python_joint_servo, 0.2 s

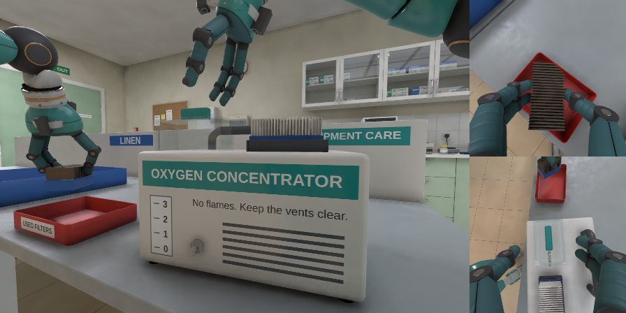R joints 112 57 -45 100 98 -91 101, 525 -49 1073, 22 40 -89, 87 -50 -1, 87, tips 0 -53 146, 12 52 147, -12 52 147. L joints 109 63 -72 79 -103 71 -48, 712 238 928, 47 -1 -88, -2 -100 0, 44, tips 0 31 145, 12 -30 146, -12 -30 146. Torso joints 385. Base. Head -12 3. Camera 185 -19 978, 98 -21 -5, -21 -98 0
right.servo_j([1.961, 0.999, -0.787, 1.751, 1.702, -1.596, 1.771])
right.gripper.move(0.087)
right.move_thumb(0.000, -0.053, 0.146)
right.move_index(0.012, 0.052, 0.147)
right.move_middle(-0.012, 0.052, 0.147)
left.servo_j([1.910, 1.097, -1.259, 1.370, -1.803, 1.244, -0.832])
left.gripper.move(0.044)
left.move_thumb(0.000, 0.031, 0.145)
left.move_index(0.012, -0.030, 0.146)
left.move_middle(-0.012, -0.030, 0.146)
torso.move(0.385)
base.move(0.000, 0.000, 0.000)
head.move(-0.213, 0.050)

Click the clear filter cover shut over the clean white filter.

right.servo_j([1.982, 0.946, -0.808, 1.698, 1.675, -1.592, 1.768])
right.gripper.move(0.088)
right.move_thumb(0.000, -0.052, 0.146)
right.move_index(0.012, 0.051, 0.147)
left.servo_j([1.910, 1.098, -1.259, 1.371, -1.803, 1.244, -0.831])
left.gripper.move(0.029)
left.move_thumb(0.000, 0.018, 0.142)
left.move_index(0.012, -0.020, 0.144)
left.move_middle(-0.012, -0.020, 0.144)
